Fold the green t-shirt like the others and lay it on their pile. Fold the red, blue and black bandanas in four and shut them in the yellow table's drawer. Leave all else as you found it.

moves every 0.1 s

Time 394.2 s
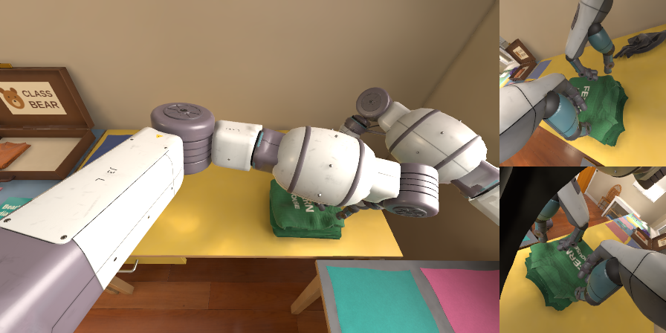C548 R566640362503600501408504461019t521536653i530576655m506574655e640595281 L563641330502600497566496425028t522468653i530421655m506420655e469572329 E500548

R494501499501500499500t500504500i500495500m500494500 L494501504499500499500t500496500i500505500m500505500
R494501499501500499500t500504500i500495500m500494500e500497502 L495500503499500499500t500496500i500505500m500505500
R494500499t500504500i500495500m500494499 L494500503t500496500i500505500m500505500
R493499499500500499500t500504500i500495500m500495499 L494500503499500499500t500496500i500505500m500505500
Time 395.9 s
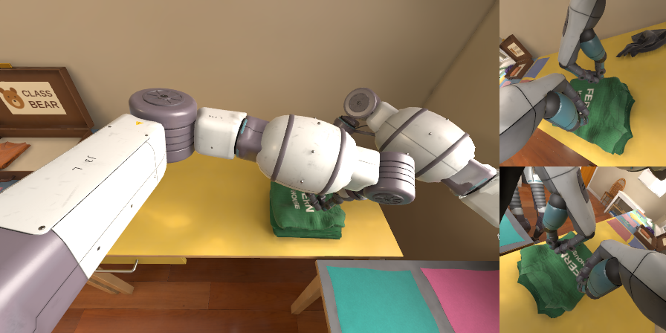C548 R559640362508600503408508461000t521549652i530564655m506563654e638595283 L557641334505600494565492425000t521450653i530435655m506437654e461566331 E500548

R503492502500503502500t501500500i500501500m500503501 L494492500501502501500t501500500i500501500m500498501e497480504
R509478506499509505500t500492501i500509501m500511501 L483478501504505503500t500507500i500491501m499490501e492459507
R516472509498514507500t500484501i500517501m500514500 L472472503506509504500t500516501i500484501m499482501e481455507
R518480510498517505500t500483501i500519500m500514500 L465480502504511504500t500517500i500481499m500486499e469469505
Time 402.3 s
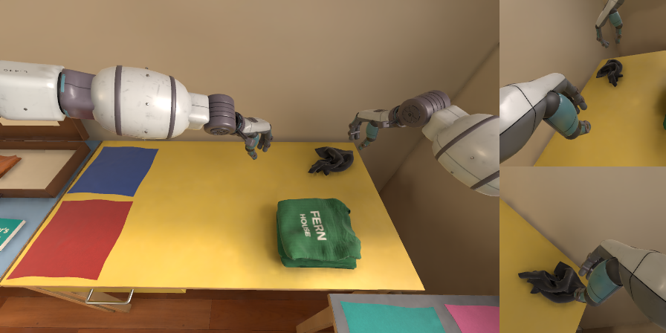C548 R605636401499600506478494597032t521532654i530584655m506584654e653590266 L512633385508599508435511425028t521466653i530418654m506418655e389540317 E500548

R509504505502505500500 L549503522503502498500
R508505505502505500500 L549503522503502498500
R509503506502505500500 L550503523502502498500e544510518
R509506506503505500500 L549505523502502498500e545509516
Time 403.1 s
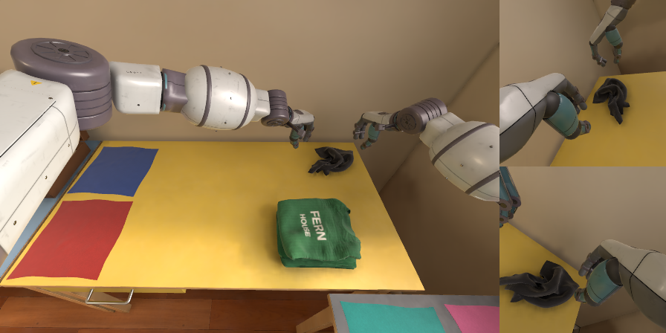C548 R612641406499599512492488599032t521532654i530584655m506584654e651593265 L552637403513598513430518430028t521466653i530418654m506418655e426547332 E500548

R508512509503506500500 L546512525502502498500
R508516510502505500500 L544518525
R507520512502504500500 L541524526e555519500
R507525513502504499500 L537532525e556525497
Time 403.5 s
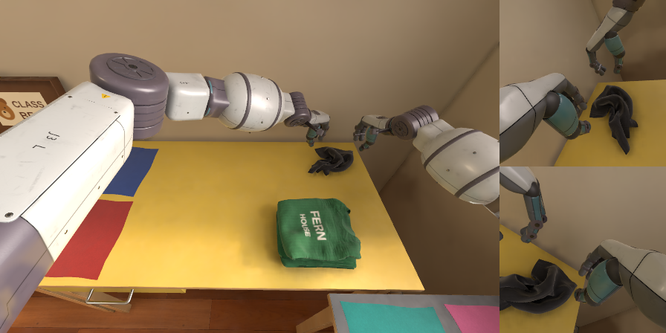C548 R615648411500599515499485599032t521532654i530584655m506584654e649596267 L570645413514598513429519432028t521466653i530418654m506418655e449553333 E500548

R506526512503504499500 L533535523502500499500e551536493
R503521509502503500500 L524530518e536540491
R502515506501502500500 L514521513e523535491
R500506503501501500500 L504511507e510521495
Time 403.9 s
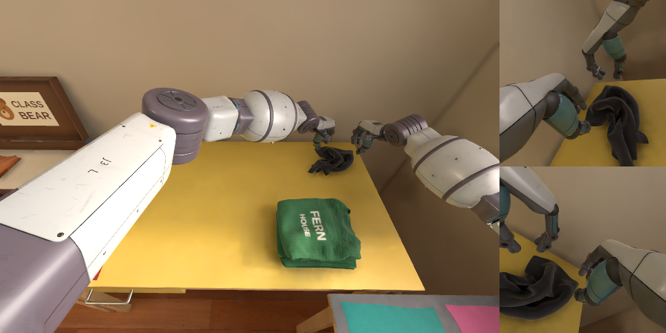C548 R617656414500599517503483599032t521532654i530584655m506584654e645601268 L579655419515598514429520432028t521466653i530418654m506418655e465566330 E500548

hold
hold
hold
L500501501
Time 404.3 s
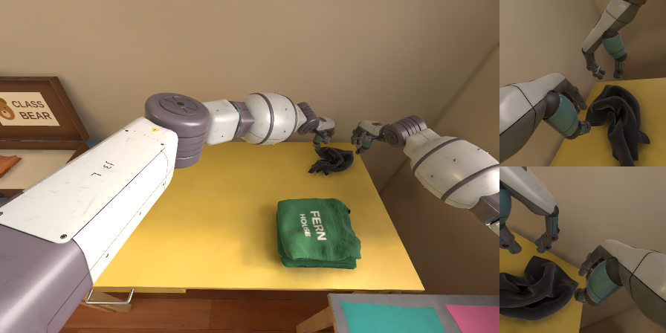C548 R617655414500599517503483598032t521532654i530584655m506584654e645601269 L579656419515598515430521432028t521466653i530418654m506418655e466568330 E500548

hold
hold
R504486487498495500500 L504496504499498501500
R508472474497489499500 L508493507497496503500e517503496
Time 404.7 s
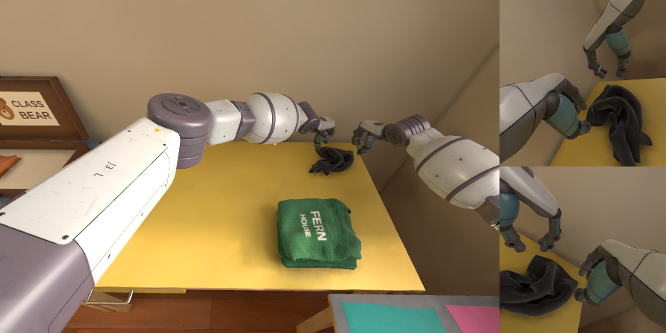C548 R618652411500599516499484599032t521532654i530584655m506584654e646600267 L580655420514598514431520431028t521466653i530418654m506418655e467568329 E500548

R512461467496486499500 L511490509497495503500e523504495
R510465467496485500500 L511493507497495503500e523505494
R508471475496488501500 L508495507498496502500e519503495
R504481483497492501500 L505497505499497502500e513503496
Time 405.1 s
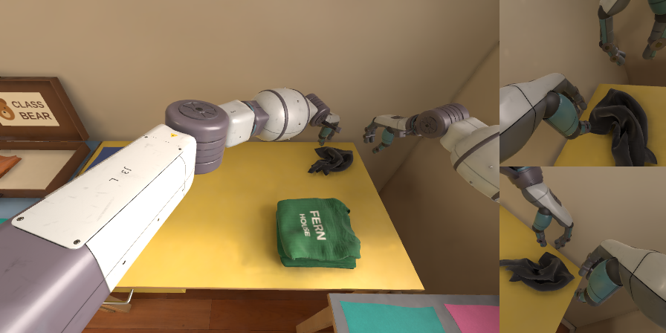C548 R621640400499599511482489598032t521532654i530584655m506584654e657588259 L583652423510599510434514426028t521466653i530418654m506418655e475570328 E500548

R501491492498496501500
R501497497
L500500501500500500500
hold
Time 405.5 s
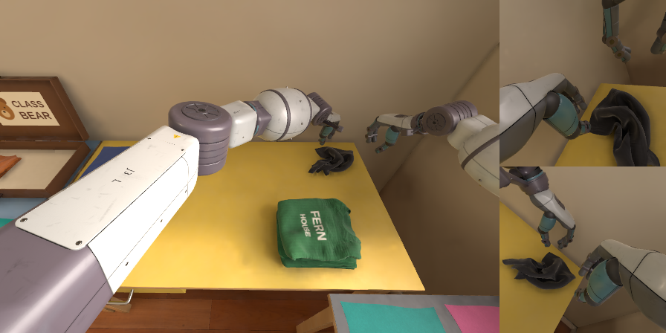C548 R621638398498599510480489597032t521532654i530584655m506584654e658586258 L583652424509599510435514425028t521466653i530418654m506418655e477571327 E500548

L500500500
R500504499e499506500 L500505499e497514498
R500514499499500500500e496522500 L500514499e495540495
R499525498e493538499 L500526498499500500500e495563492
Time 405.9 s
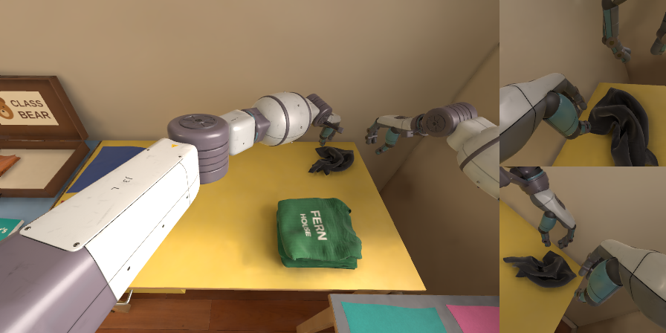C548 R621639397498600509480490597032t521532654i530584655m506584654e658587257 L584653422509599510435513425028t521466653i530418654m506418655e477575326 E500548

R500529500e492546499 L499530500e497570490
R500525501e493544500 L499525502e502565489
R501519501e493539501 L499518503e505558488
R499512501e495535501 L499511503502500500500e506551490
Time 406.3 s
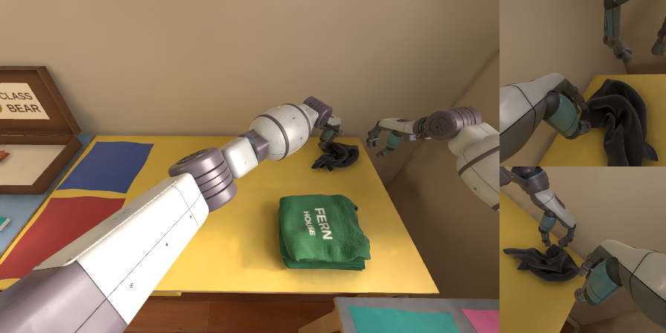C548 R621639393497600509480490597032t521532654i530584655m506584654e655594253 L583653418509599509435513425028t521466653i530418654m506418655e477590317 E500548

R500503501501500499500e495525502 L499502503e508537490
Re496512501 Le507519492
R500497501
hold
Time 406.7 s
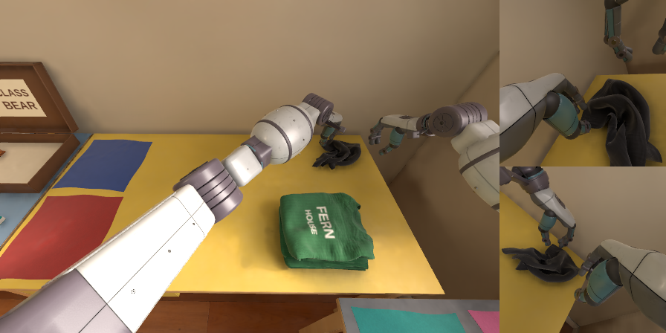C548 R621636393498599510479490597032t521532654i530584655m506584654e653597253 L583649418509599510435514426028t521466653i530418654m506418655e480597314 E500548

R500502500
hold
L502503502498499502500
L506507506494499506500e528470506
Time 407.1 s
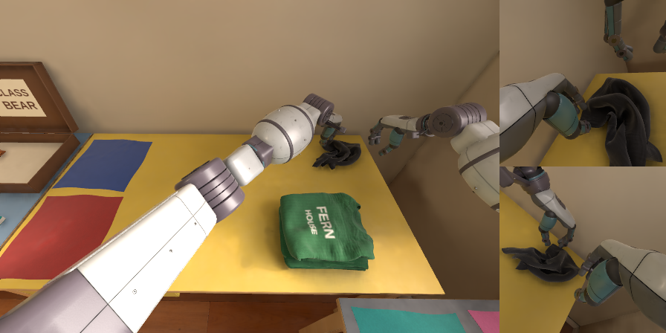C548 R621636393498599510479490597032t521532654i530584655m506584654e653597252 L584651419508599508435511425028t521466653i530418654m506418655e481596314 E500548

L507506508493500507500e537459507
hold
hold
L499501500
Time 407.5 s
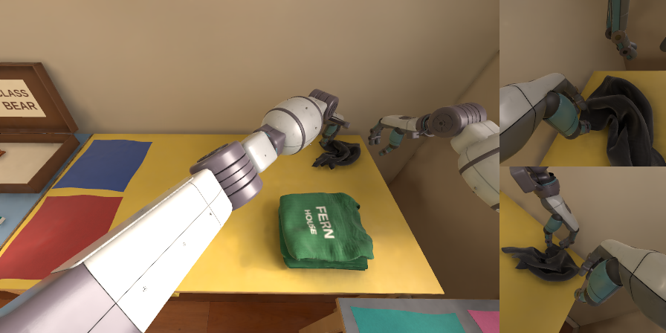C548 R621636393498599510479490597032t521532654i530584655m506584654e653597252 L584652420502600503434504425028t521466653i530418654m506418655e490586315 E500548

hold
hold
hold
hold
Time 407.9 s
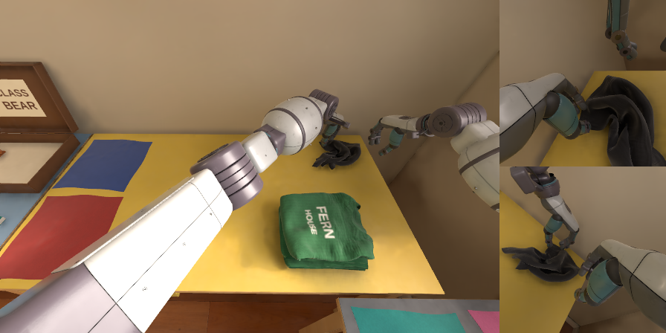C548 R621636393498599510479490597032t521532654i530584655m506584654e653597252 L585652420502600503434504425028t521466653i530418654m506418655e490586315 E500548

L499503500
L499506500
L500508499e502497502
L501507500e502494502
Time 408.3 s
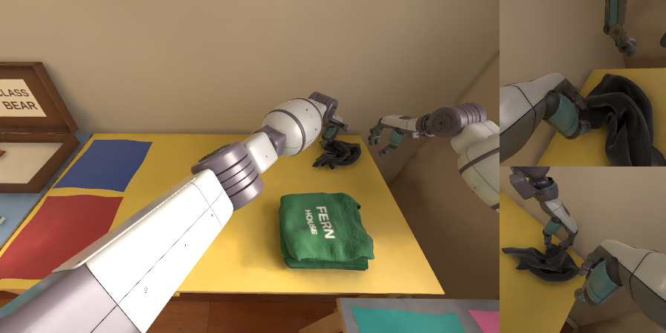C548 R621636393498599510479490597032t521532654i530584655m506584654e653597252 L585654420502600503434504425028t521466653i530418654m506418655e491586315 E500548

L500505500e501496503
L500505499e501499502
hold
hold
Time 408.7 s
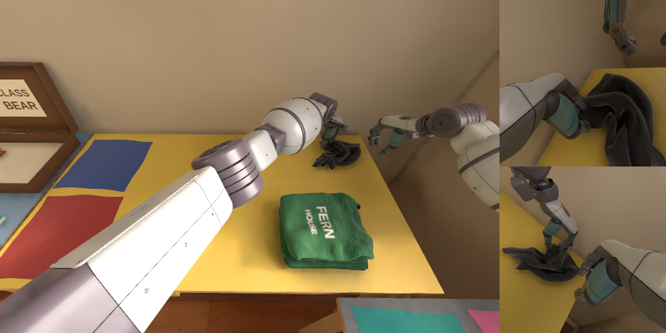C548 R621636393498599510479490597032t521532654i530584655m506584654e653597253 L585654421502600503434504425027t520465653i530418654m506418655e491584316 E500548

Lt501502500
L500504501500499500500t502502500
hold
L500504500500500500500t502502501
hold
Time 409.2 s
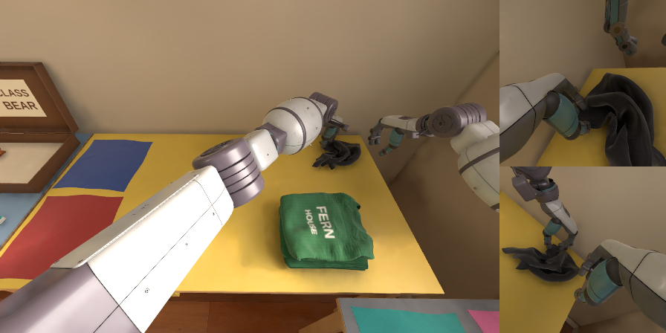C548 R621636393498599510479490597032t521532654i530584655m506584654e653597253 L585655421502600503435503424027t521465653i530418654m506418655e491584316 E500548

Lt501499500i500501500m500501500
Lt501495499i500504499m500503499
Lt502486497i500509498m500506498
L500504500t503475493i499515496m501509497
Lt503472490i499517495m501510497
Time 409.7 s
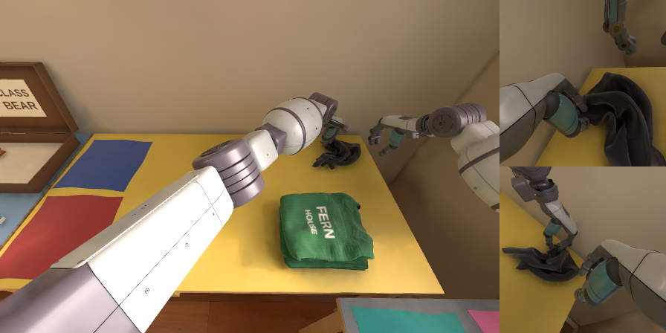C548 R621636393498599510479490597032t521532654i530584655m506584654e653597253 L585655420502600502435503424006t523452650i530427652m506424653e491584316 E500548

Lt502479491i500514495m500508497
Lt502487494i500511496m500506498e496497502
L499500499t502488495i500512496m500504499
Lt503487495i499513495m500504500
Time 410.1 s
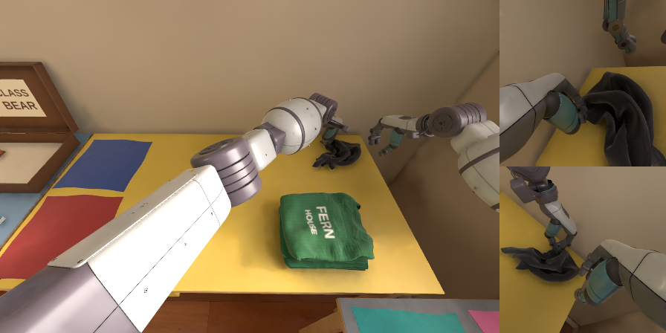C548 R621636393498599510479490597032t521532654i530584655m506584654e653597253 L584655421502600503435504424000t522443647i530431652m506432650e490583317 E500548

Lt503486495i499514495m500504500e497498502
L500501499t503485494i499515495m500504500
Lt500513506i500494503m500494504
Lt500510505i500497502m500497503e497497502
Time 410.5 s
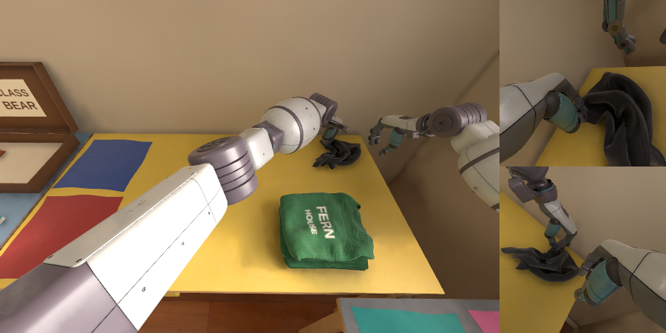C548 R621636393498599510479490597032t521532654i530584655m506584654e653597253 L584655420502600503435504424000t521444649i529431653m506433652e489583317 E500548

Lt500506504i501500501m500500502
Lt500501502i501502501m500503501
Lt500500501i500504500m500504500
L500501501t500499501i500504500m500504500
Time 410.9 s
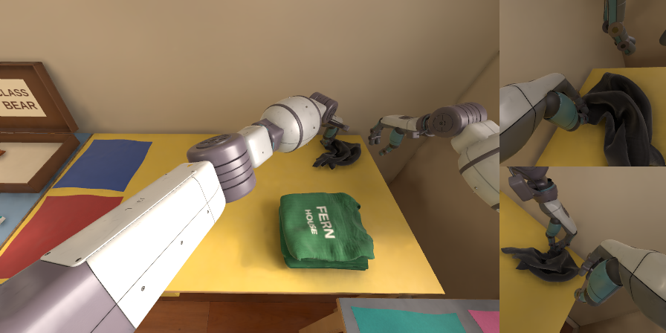C548 R621636393498599510479490597032t521532654i530584655m506584654e653597253 L584654420502600503435504424000t521448652i530431655m506434654e488582318 E500548

Lt500498501i500505500m500505500
Li500505500m500504500
Lt500496500i500506499m500503500
Lt501491497i499507497m500503498
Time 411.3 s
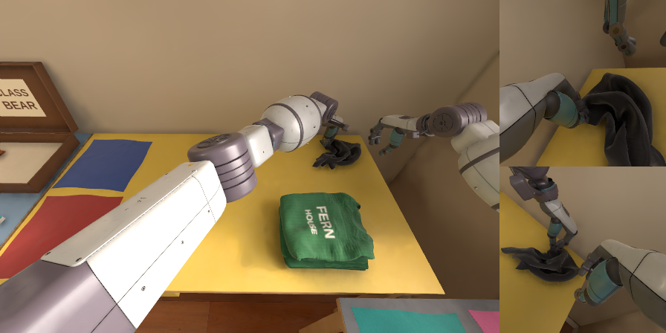C548 R621636393498599510479490597032t521532654i530584655m506584654e653597253 L585654420502600503435503424000t521448654i530434656m506438655e489581318 E500548

Lt502478491i499516493m500507496
L500501500t504467485i498523490m501511494
L501495499499498501500t504466483i498524489m501511494
L501491499499497501500t504467484
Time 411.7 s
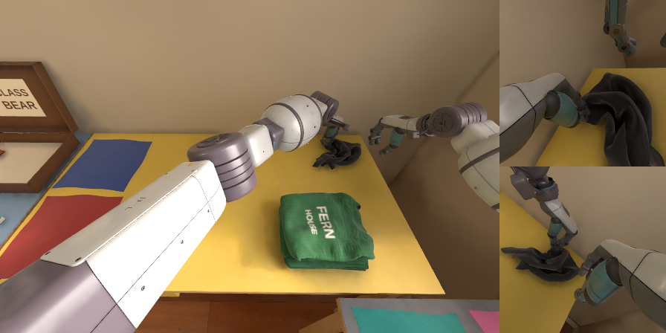C548 R621636393498599510479490597032t521532654i530584655m506584654e653597252 L585653420501600502436502423000t521445653i532436655m505441653e488581318 E500548

L501492499m501509495e498493503
Le499496503
L500499500500499500500
Lt501504501i498500500m501494502
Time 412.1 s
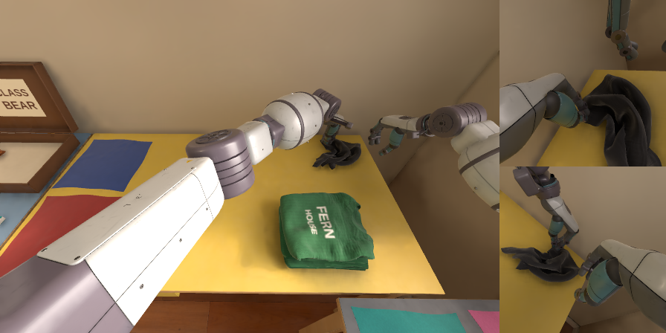C548 R621636393498599510479490597032t521532654i530584655m506584654e653597252 L585652420501600502437502422000t521445653i531436655m505441653e488580319 E500548

hold
hold
Lt501497499i500504499m500499500
Lt501494498i500505498m500501499
L501500500t501495498i500504498
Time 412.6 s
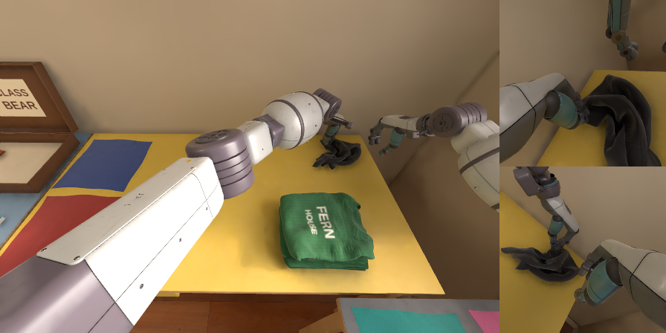C548 R621636393498599510479490597032t521532654i530584655m506584654e653597252 L585652420501600502437502422000t520448653i530435655m506436654e488579319 E500548

Lt501497499i500502499
Lt501498499m501500500
L500500500m501500500
Li499503499m500501500
Lt501497499
hold
Li500502499
hold
Lt501500500i500499500m500497500
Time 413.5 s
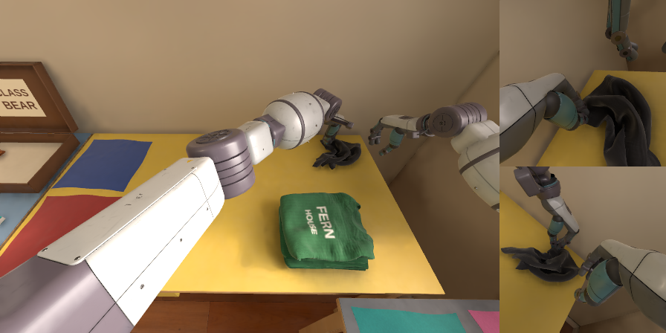C548 R621636393498599510479490597032t521532654i530584655m506584654e653597252 L585652420501600502437502422000t520449653i530435655m506437654e488579319 E500548

L501500499499498500500t501509501i500491501m500490501
L502500499499497500500t501518501i500483501m500483501e502494501
L502500499499496500500t501519500i500481501m500486500e502492502
L501500500500496501500t500512499i500489499m500488499
